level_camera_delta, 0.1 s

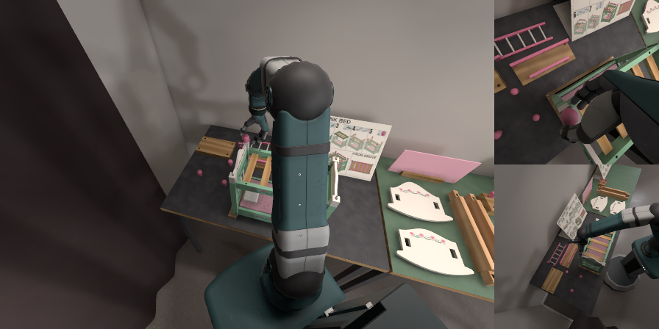R 4 559 614, -60 80 -3, 80 60 4, 41, tips 15 18 124, 21 74 125, 4 75 125. Base. Camera 895, 0 77 64, 100 0 0

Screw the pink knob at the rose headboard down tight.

R500498499500493500493t500504500i500497500m500496500 B500500500
